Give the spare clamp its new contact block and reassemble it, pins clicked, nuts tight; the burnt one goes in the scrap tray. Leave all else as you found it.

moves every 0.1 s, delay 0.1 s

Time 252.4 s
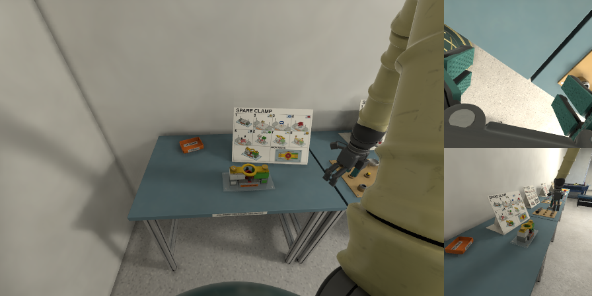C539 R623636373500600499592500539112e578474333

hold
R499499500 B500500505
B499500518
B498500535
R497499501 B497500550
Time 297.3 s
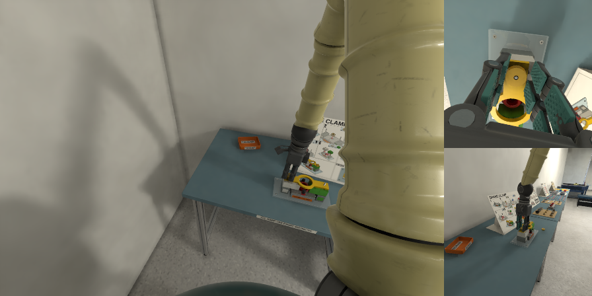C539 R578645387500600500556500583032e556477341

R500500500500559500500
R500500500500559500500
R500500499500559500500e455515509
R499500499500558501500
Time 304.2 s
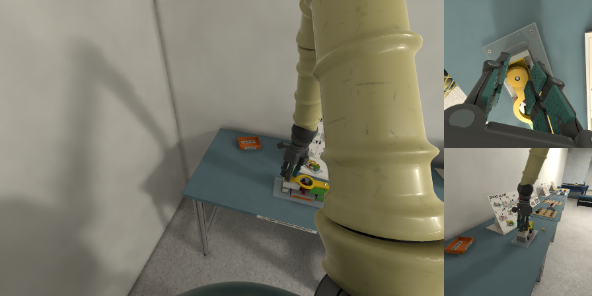C539 R578644387500600500590499543032e541480344

R499500500500559500500
R499500500500558500500e451523508
R500500499500558500500
R500501499500559500500
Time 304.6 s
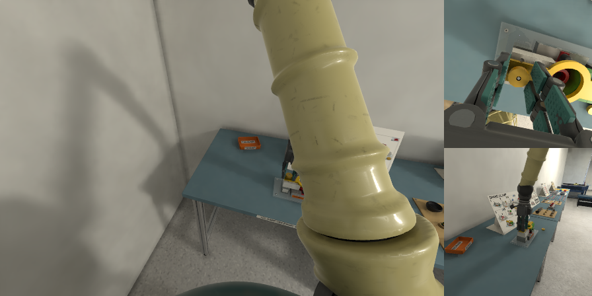C539 R578644387500600501591500458032e521488347

R500500499500559500500e461526506
R500500499500557501500
R500500499500556501500e469525505
R500500500500555500500
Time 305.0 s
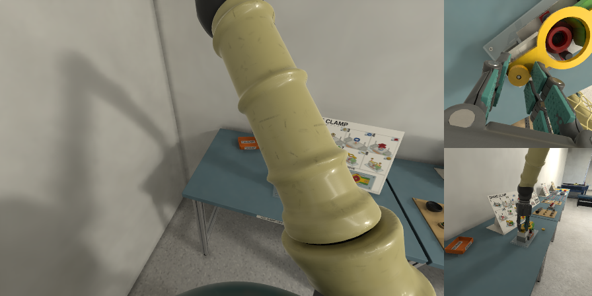C539 R578644387500600501526501403032e504499350

R500501500500554500500
R500500499500553500500e479521503
R500500499500553500500
R500500500500554500500e482520502
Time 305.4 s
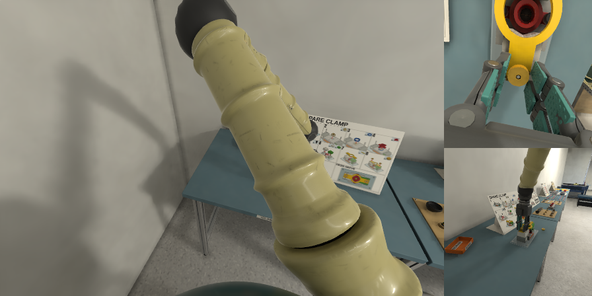C539 R578644387500600501448501415032e493508351

R500500500500554500500
R500501499500554500500e486518502
R500500499500554500500e486517502
R500500499500553500500e486516501
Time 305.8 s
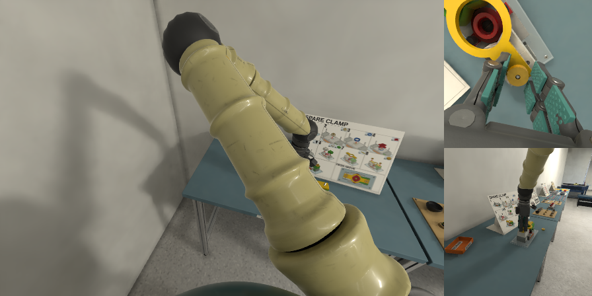C539 R578644387500600501402500478032e486516352

R500500500500552500500
R500500500500551500500e491514501
R500499500500551500500
R499500499500549500489e492514501
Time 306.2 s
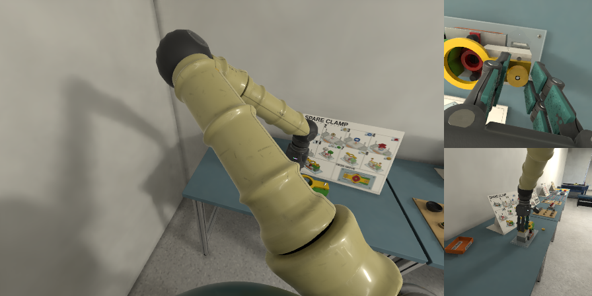C539 R578644387500600500415500553032e482523352

R499500499500533500500
hold
R500500500500502500500
hold
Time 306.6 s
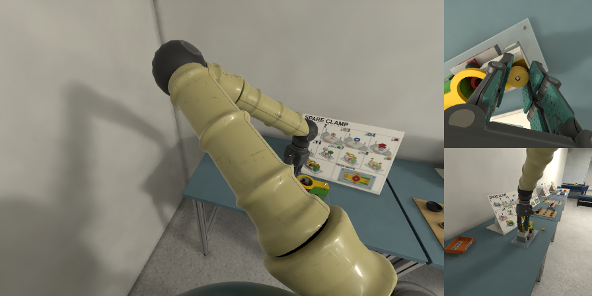C539 R578644387500600500450500587025e479526352

R500500500500500500495
hold
hold
R500499500500478500500
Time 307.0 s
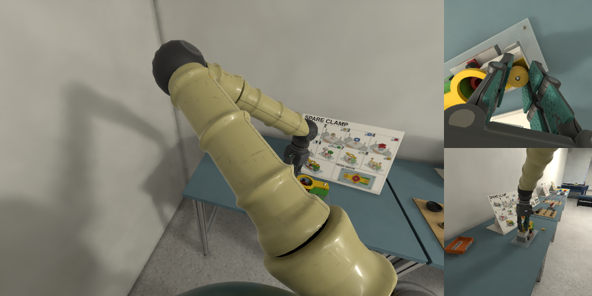C539 R578644387500600500450500587025e479526352

R500499500500457500500e506490499
R500499500500449500500
R500499500500449500500e509487499
R500499500500448500500e509487499
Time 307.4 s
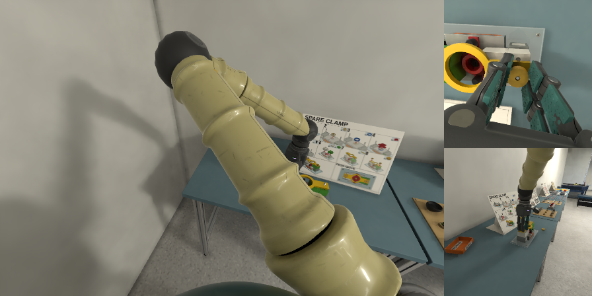C539 R578644387500600500410500544025e482522352

R500499500500447500500e510486499
R499499501500446500500e512484499
R499499501500446500500e513483498
R499499501500446500500e515483498
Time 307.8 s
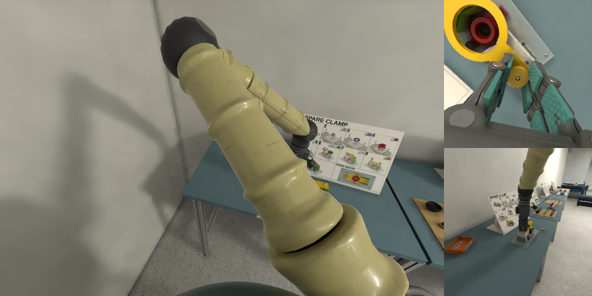C539 R578645387501600500406501467025e486517352

R499499501500446501500e516482498
R499499501500446501500
R499499501500446501500e520479498
R498499501500447501500
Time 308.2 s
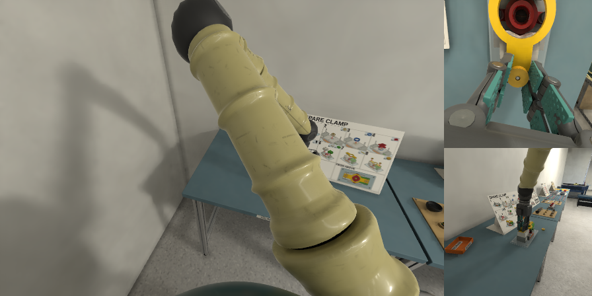C539 R578644387501600500458500409025e493509351

R498499501500446500500e524477496
R498499501500444500500e527476496
R498498501500443501500e531475495
R498498501500442501500
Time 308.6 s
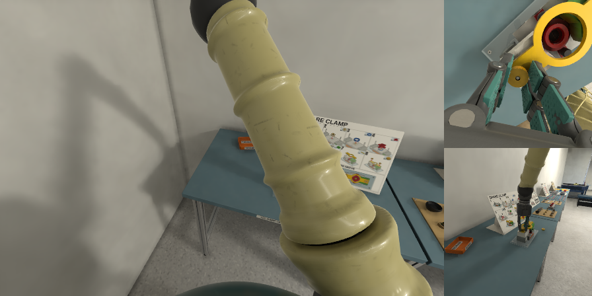C539 R578645387501600500538500407025e503500350

R498498501500441501500e539473493
R498498501500441501500
R498498501500441500500
R499498501500441500500e548477491
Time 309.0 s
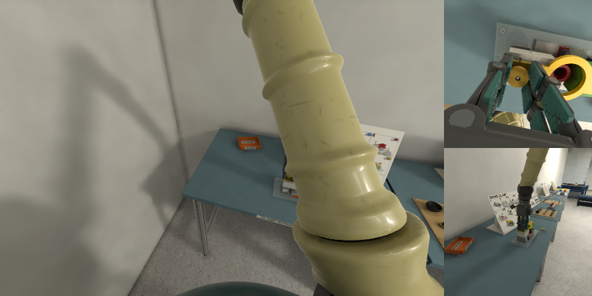C539 R578645387501600500595499470025e519489348

R499497501500441501500e547480491
R499497501500440501500
R499497501500440501500
R499497501501441501500e545488490
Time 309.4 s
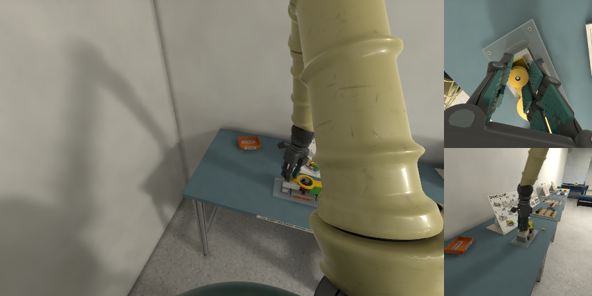C539 R578645386501600500584500555025e538481345

R500497501501441501500
R500497502501441500500
R500497502501454500510
R500497502501477500508
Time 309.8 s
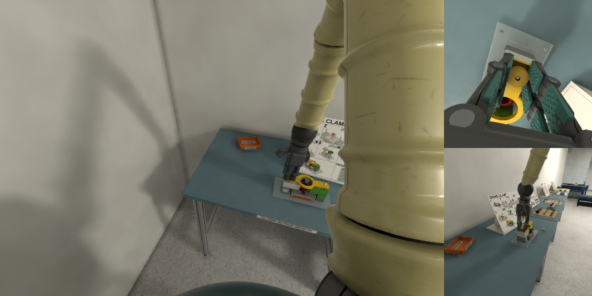C539 R578645386501600500513500599025e555478342

hold
hold
R500499499500514501500
R500500499500537501500
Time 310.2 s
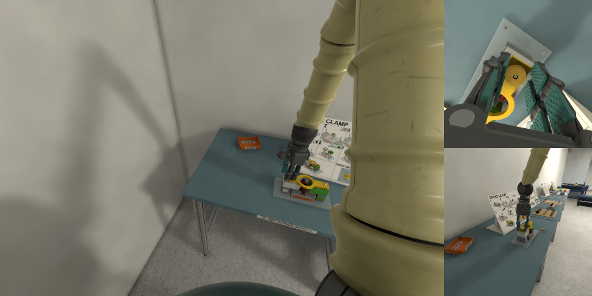C539 R578644387500600501504499600033e560477340

R499500500500553500500e463505508
R498500500500558500500
R498500500500559500500e457510508
R500500498500559501500
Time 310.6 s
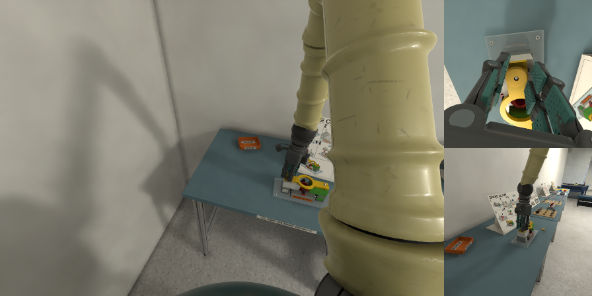C539 R578644387500600501573499569033e548479342

R500500499500559501500e453515509
R500500500500559501500
R499501500499559500500
R500500499499559500500e451525508
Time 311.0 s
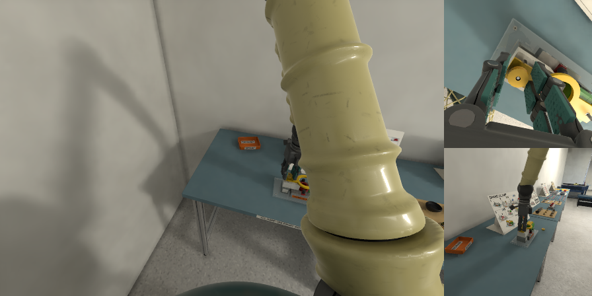C539 R578644387500600501599500487033e528485346

R500500499500558500500
R500500499500558500500e459526506
R500500499500558500500
R500501500500557500500e466526505
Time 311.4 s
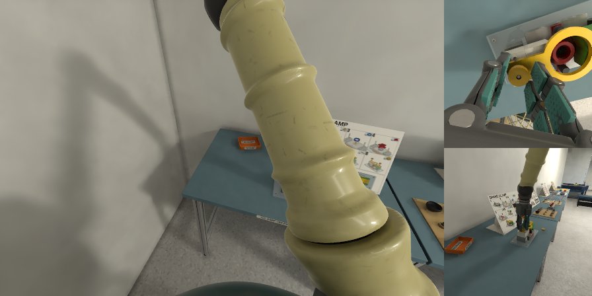C539 R578644387500600500553500415033e509495349

R500501499500556500500
R500500499500555500500e475523504
R500500500500554500500
R500500500500554500500e480521503
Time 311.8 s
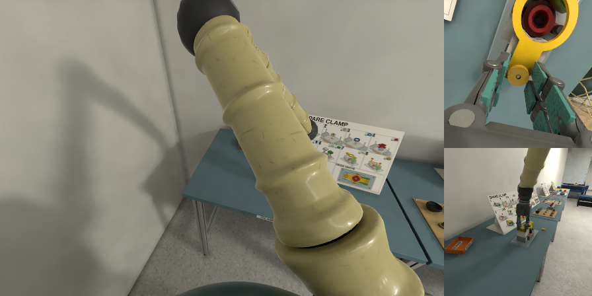C539 R578644387500600500473500404033e496506351

R500500499500554500500
R500500499500554500500e483519501
R500500499500553500500
R500500500500553500500e486517502
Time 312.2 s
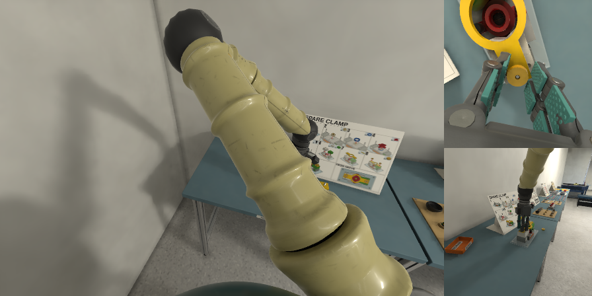C539 R578644387500600500412500453033e488514352

R500500500500552500500
R500500500500551500500e489515501
R500500499500551500500
R499500499500552500500e489514500
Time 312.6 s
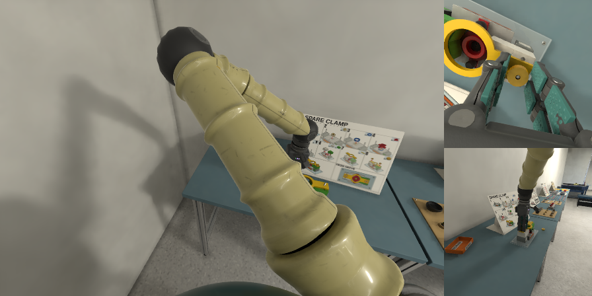C539 R578644387500600500404500527033e483520352

R500500500500552499500
R500501500500549500489e491512501
R500500500500532500500
R500500499500512500500
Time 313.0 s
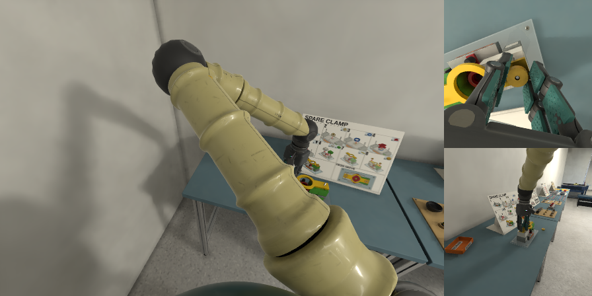C539 R578644387500600500446500584025e480526352

R500500500500502500495
hold
hold
R500500500500478500500e503496500
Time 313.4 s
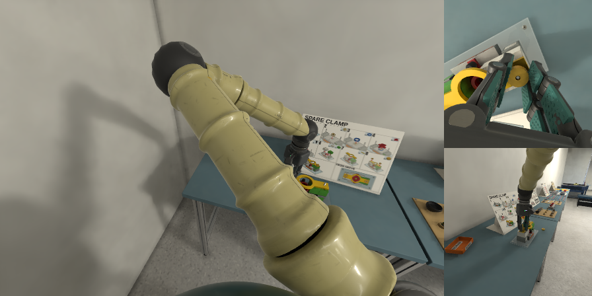C539 R578644387500600500450500587024e479527353

R500499500500457500500
R500499500500449500500e507488499
R500499500500449500500
R499499500500449500500e509487499
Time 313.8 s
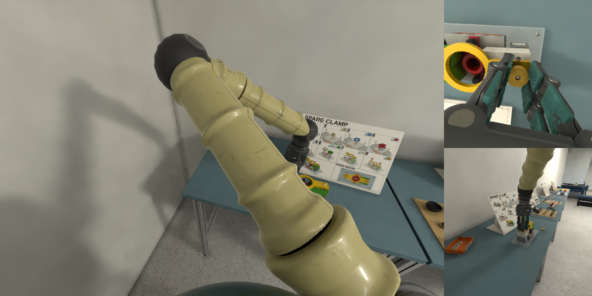C539 R578644387500600500410500544024e481523352

R499499500500448500500e510488499
R499499500500448500500e510486498
R499499500500448500500e512485498
R499499500500447500500e513483498
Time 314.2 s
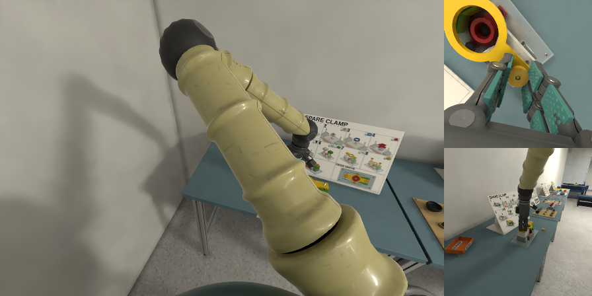C539 R578644387500600500405500469024e485517352

R499499500500446500500e515482498
R499499500500446500500e517481498
R499499500500446500500e518479497
R499499500500446500500e520480497
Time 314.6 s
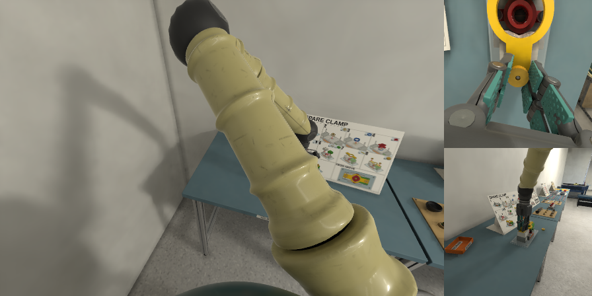C539 R578644387501600500456501410024e491510351

R499499500500446501500
R499499501500445501500e526477497
R499499501500443500500
R499498501500443500500e531476495
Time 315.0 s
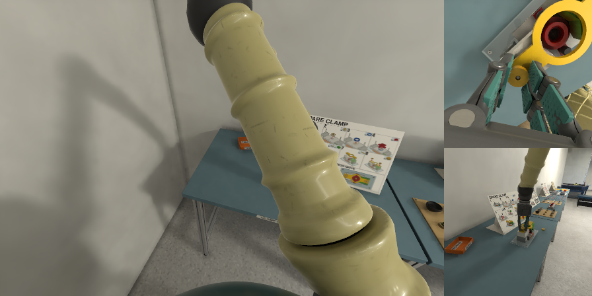C539 R578644387501600500535500406024e501501350

R499498501500443501500
R499498501500442500500e539474493
R499498501500441500500
R499498501500441500500e546476492
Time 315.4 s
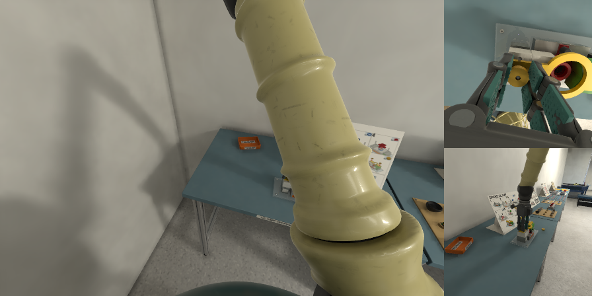C539 R578644387501600500594499466024e516491348

R499498501500441500500
R499497501500441501500e548481491
R499497502500441501500
R499497502501441500500
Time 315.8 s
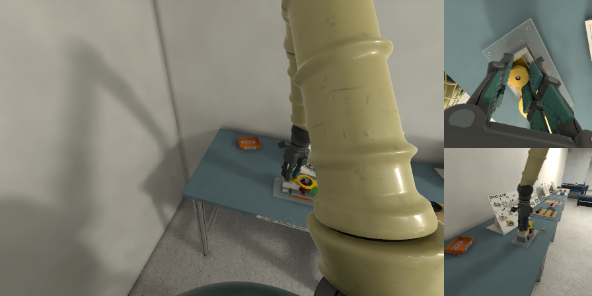C539 R578645386501600500586500551024e535482345

R499497502501441500500e545488490
R499497502501441501500
R499497502501450501510e535493492
R499497502501472501508
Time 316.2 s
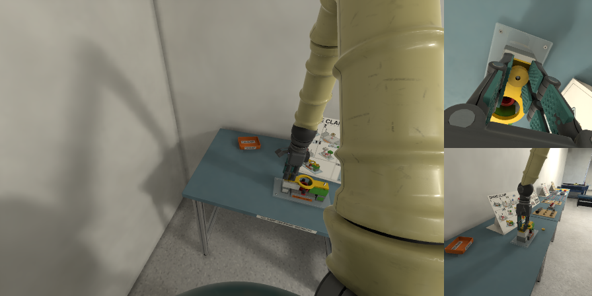C539 R578645386501600500518500598024e553478342

hold
hold
R501500499500510500500
R501500499500532500500
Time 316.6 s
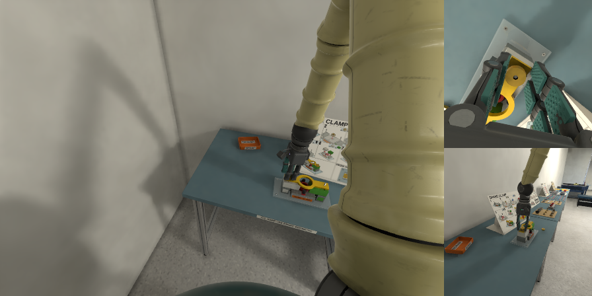C539 R578644387500600500504500600033e557477341

R500500499500550500500
R498500500500557500500e462508507
R499500500500558501500e457510508
R499500500500558501500
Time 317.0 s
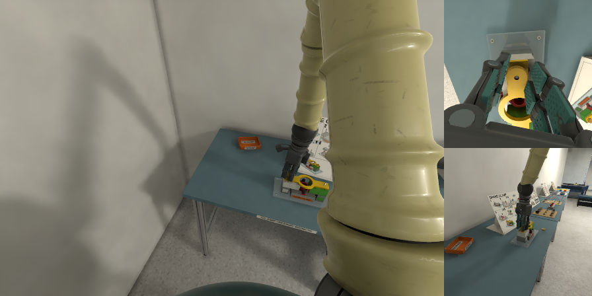C539 R578644387500600500569499572033e546479343

R500500499500558500500
R500500499500558500500
R499500499500558500500e452522508
R500500500500558500500
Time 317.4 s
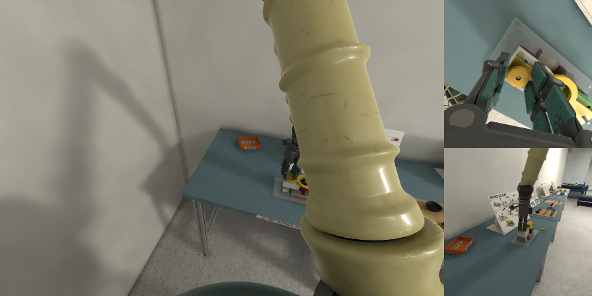C539 R578644387500600501600500493033e527485346

R500500500500558500500e455526507
R500500499500558501500
R500501499500558501500e464527506
R500501499500557500500
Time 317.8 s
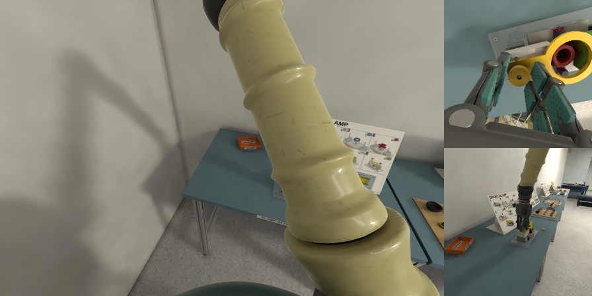C539 R578644387500600501559501419033e508495349

R499500500499555500500e471525504
R500500499500554500500
R501500499500550500489e480521504
R500500499500531500500
